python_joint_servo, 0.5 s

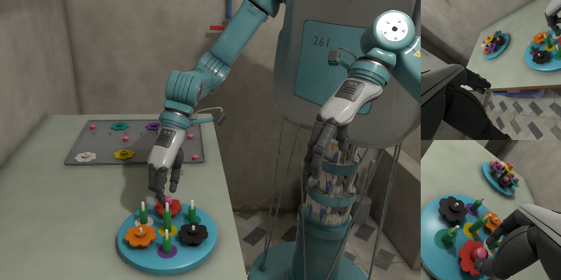R joints 33 20 -36 92 21 -69 18, 536 -134 854, -1 0 -100, 95 32 -1, 16, tips 15 25 125, 15 68 126, 7 44 72. L joints 38 29 -47 139 17 -113 58, 388 132 990, 0 0 -100, -100 0 0, 96, tips 15 12 123, 21 -106 124, 4 -106 125. Torso joints 352. Base. Camera 931 357 1290, -65 -61 -44, -69 72 2
right.servo_j([0.580, 0.351, -0.627, 1.614, 0.374, -1.198, 0.311])
right.gripper.move(0.016)
right.move_thumb(0.015, 0.025, 0.125)
right.move_index(0.015, 0.068, 0.126)
right.move_middle(0.007, 0.044, 0.072)
left.servo_j([0.655, 0.510, -0.814, 2.427, 0.301, -1.970, 1.019])
left.gripper.move(0.096)
left.move_thumb(0.015, 0.012, 0.123)
left.move_index(0.021, -0.106, 0.124)
left.move_middle(0.004, -0.106, 0.125)
torso.move(0.352)
base.move(0.000, 0.000, 0.000)

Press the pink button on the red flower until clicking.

right.servo_j([0.527, 0.399, -0.611, 1.730, 0.378, -1.242, 0.334])
right.move_thumb(0.015, 0.026, 0.124)
right.move_middle(0.006, 0.044, 0.074)
left.servo_j([0.654, 0.511, -0.813, 2.427, 0.302, -1.968, 1.018])
